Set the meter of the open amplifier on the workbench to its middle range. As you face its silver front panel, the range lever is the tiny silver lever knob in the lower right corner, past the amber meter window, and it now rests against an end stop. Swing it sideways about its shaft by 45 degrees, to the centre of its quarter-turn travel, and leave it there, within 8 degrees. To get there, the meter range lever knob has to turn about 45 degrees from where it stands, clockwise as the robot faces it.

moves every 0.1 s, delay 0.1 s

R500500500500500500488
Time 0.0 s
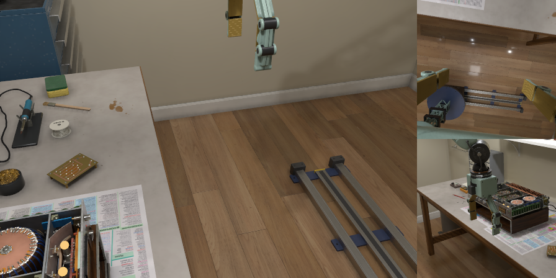C535 R520584451500600500476500597176e602421420

R498502495500501501500
R496505489501502503476
R492510479502504505500
R489513470503506507481
R486517462503508510500
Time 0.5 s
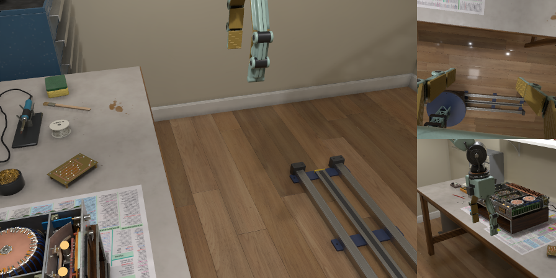C535 R517587444495600502481497598149e602420417

R484519457502510513484
R482519454500511515500
R480519454498510516484
R481519455497510516500
R482519457495511516484
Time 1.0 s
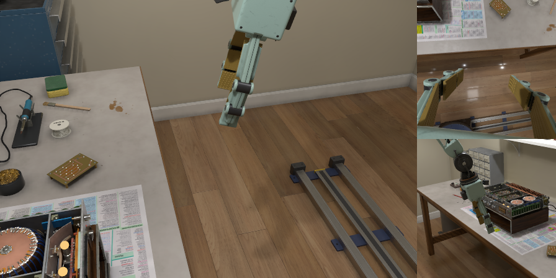C535 R507598420472596507502493600114e599420403

R484516463494510514500
R486513470494508512500
R487512468494507511487
R486512466492507511500
R485512469490508513484
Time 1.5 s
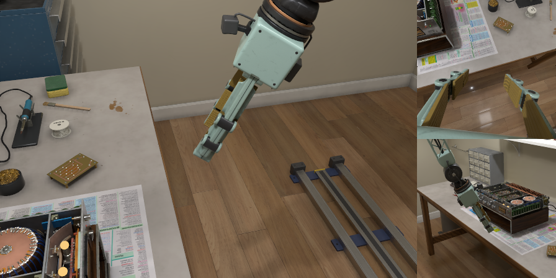C535 R499605402452588505519505598090e592424394

R484513469488509513500
R485512470488508513485
R485512473487508513500
R485511475486508512484
R486510476485507512500
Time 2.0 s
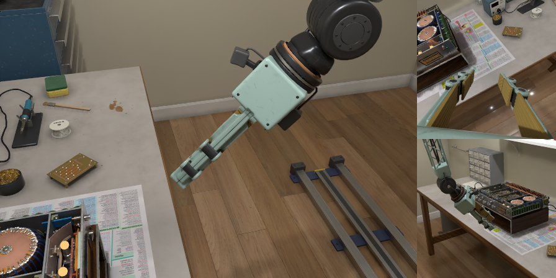C535 R491612387434575498532531590063e582434388

R486509478485506512484
R486509479485506511500
R486508480484506511484
R487507482484505511500
R488508483484505511484
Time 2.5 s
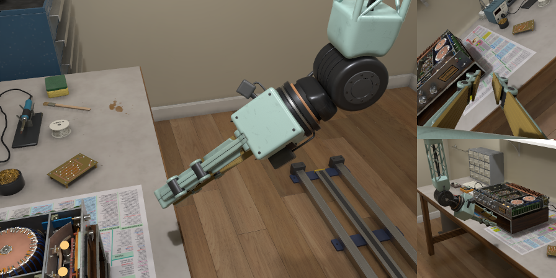C535 R483616375420559490534560573028e570448384

R488507484483504511500
R488506486483504511500
R488505488483503511500
R489504487483503511494
R489504489483503510500
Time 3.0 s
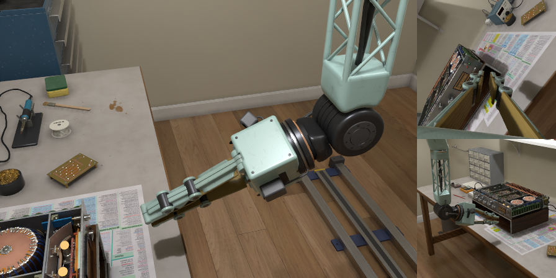C535 R477620367410539483527583548013e559466382

R490504490483502510500
R490504491483501511500
R490503491483501512500
R492502492484500511500
R493502494486499510500
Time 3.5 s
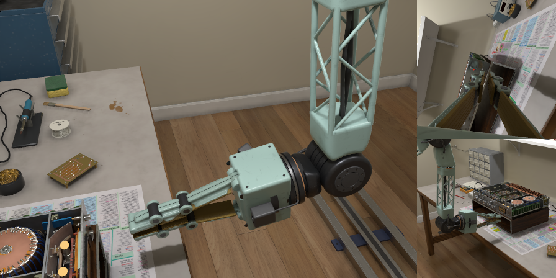C535 R471621362404517478513597519010e549487381

R494502496488499508500
R495502497490499507500
R497501498493500505500
R498500499496500503500
R500500498498500502500
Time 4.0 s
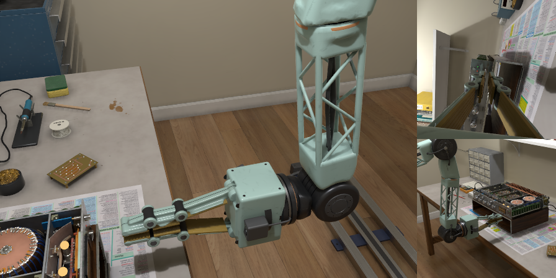C535 R469622360403502476501600501010e544502381

hold
hold
hold
R496499500
R491498499
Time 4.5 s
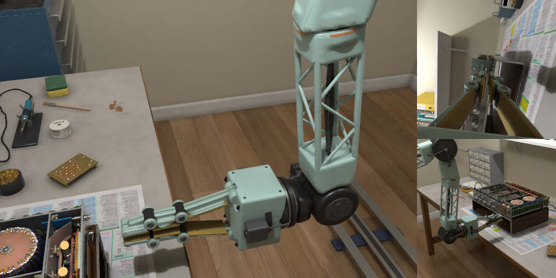C535 R469622360403500476500600500010e544504380

R488499498
R486499497
R486499497
R487499497
R488500497
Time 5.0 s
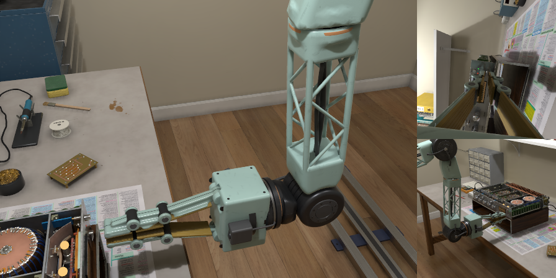C535 R462621359403500476500600500010e544503379

R490500498
R492500499
R494500499
R496500499
R497500499
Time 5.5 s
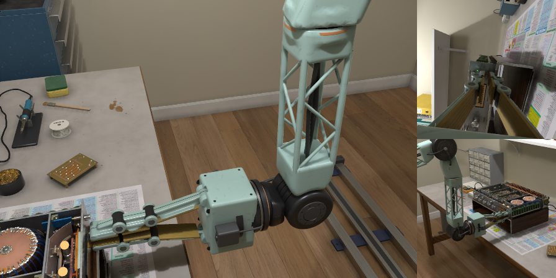C535 R457621357403500476500600500010e544503378

hold
hold
hold
R500500501500501500490
hold
R500500500500500500500
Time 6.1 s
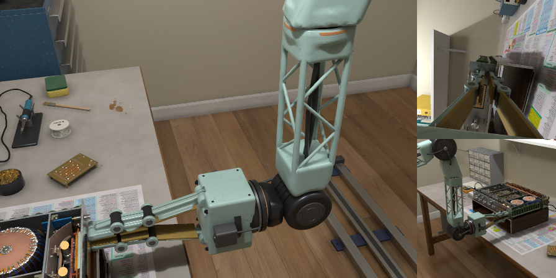C535 R456621358403500477500600500010e544503378

hold
hold
hold
R500499500498500500500
R500499500493500499500
R500499500488500497500
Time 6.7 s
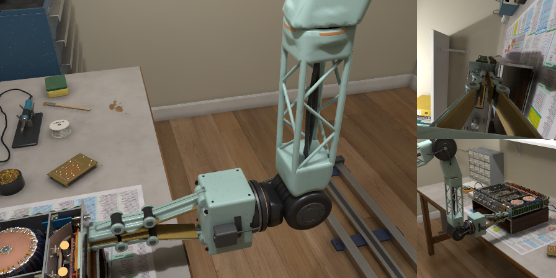C535 R456621358403500477500600499006e544503378

R500498500484500496500
R500498500482500496500
R500498500482500496500
R500498500482500496500
R500498500481500496500
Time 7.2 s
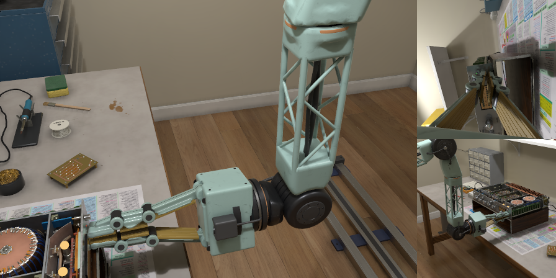C535 R456621358403501476508595470006e544502378

R500498500481500496500
R500498500482500496500
R500498500483500497500
R500498500485500497500
R500499500489500498500
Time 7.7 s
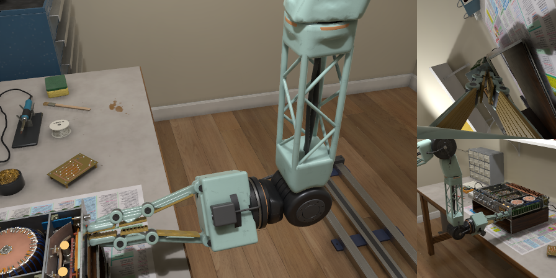C535 R456620358403501476515578439006e544502378

R500499500493500499500
R500499500496500500500
R500499500498500500500
hold
hold
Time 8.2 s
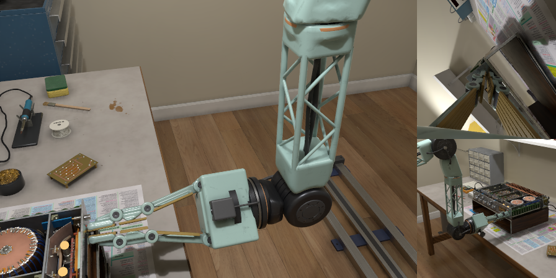C535 R456620358403500477517569430006e544502378

R500499500500500500510
R500499500500500500504
R502499500
R505499501
R511501503
R518501504
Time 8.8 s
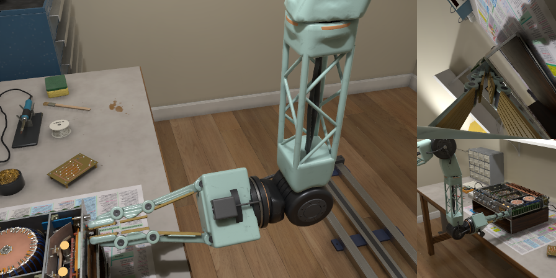C535 R457620358403500477517569430010e545501378

R525500506
R532500508
R535500509500500501540
R533500508
R526500506
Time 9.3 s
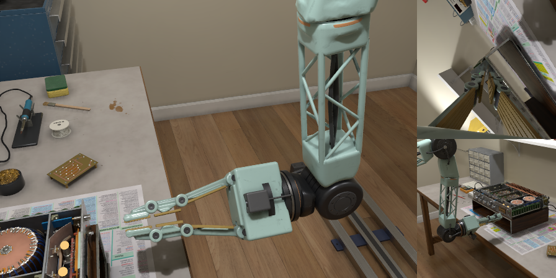C535 R472620362403501477517569430010e545501381

R517500504
R509501502
hold
R501500500
hold
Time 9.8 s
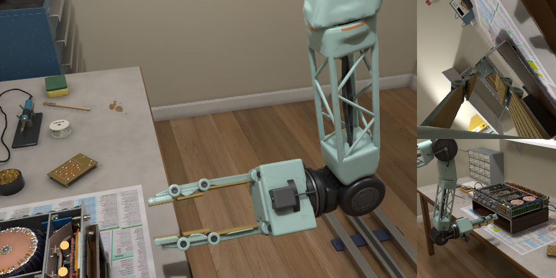C535 R481620364403500477517569430050e544503383

hold
hold
hold
hold
hold
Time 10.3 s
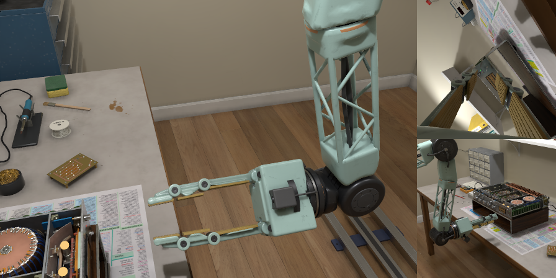C535 R481620364403500477517569430050e544503384

hold
hold
hold
hold
hold
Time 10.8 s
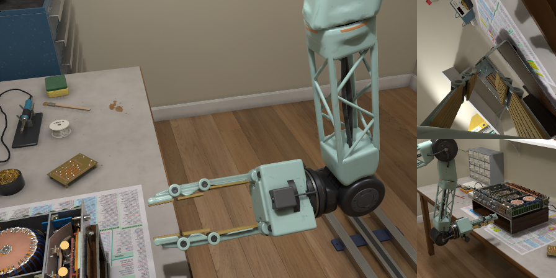C535 R481620364403500477517569430050e544503384

done
